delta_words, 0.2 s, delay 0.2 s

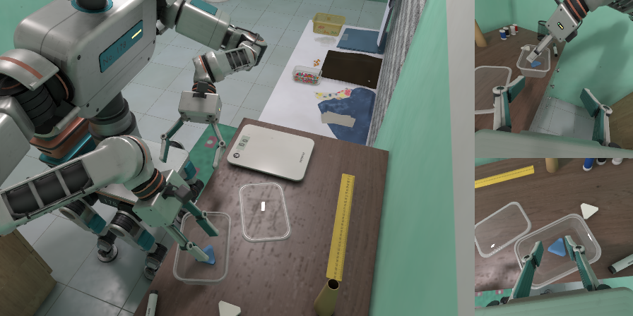R -83 692 399, 51 85 -17, -31 0 -95, 51. L -130 649 596, -17 44 -88, -98 0 19, 122. Camera 751, -1 73 68, 100 2 0

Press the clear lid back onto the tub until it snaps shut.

R right 28 up 31 away 22 cw 14 L right 0
